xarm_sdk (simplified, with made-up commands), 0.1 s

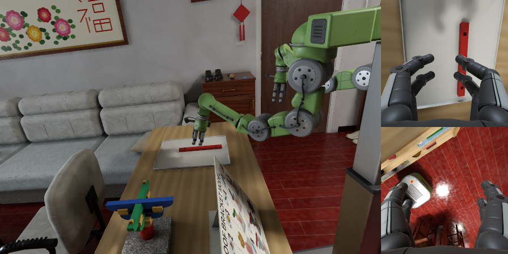R 636 40 249, 1 4 -100, 82 -58 -1, 126, tips 18 -74 147, 18 74 147, -18 74 147, -18 -74 147. L 501 568 117, 26 26 -93, 96 -15 22, 37, tips 18 27 147, 18 -27 147, -18 -27 147, -18 27 147. Base. Camera -649 646 705, 91 -4 -40, -10 -99 -12
right.set_servo_cartesian([635.8, 40.4, 249.0, -179.2, -2.2, 54.6])
right.set_gripper_position(850)
right.move_thumb(18.4, -73.9, 146.7)
right.move_index(18.4, 73.7, 146.7)
right.move_middle(-18.4, 73.7, 146.7)
right.move_ring(-18.4, -73.7, 146.7)
left.set_servo_cartesian([501.5, 567.5, 117.3, 166.6, -16.7, 85.0])
left.set_gripper_position(252)
left.move_thumb(18.5, 26.7, 146.5)
left.move_index(18.4, -26.6, 146.7)
left.move_middle(-18.4, -26.6, 146.5)
left.move_ring(-18.4, 26.8, 146.8)
base.move(0.0, 0.0, 0.0)

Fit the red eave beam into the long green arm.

right.set_servo_cartesian([635.7, 40.3, 249.0, -179.1, -2.2, 54.6])
right.move_thumb(18.4, -73.8, 146.7)
right.move_index(18.4, 73.6, 146.7)
right.move_middle(-18.4, 73.6, 146.7)
right.move_ring(-18.4, -73.6, 146.7)
left.set_servo_cartesian([540.3, 522.4, 95.5, 171.3, -10.5, 83.5])
left.move_thumb(18.5, 26.8, 146.5)
left.move_index(18.4, -26.7, 146.7)
left.move_middle(-18.4, -26.7, 146.4)
left.move_ring(-18.4, 26.4, 146.8)
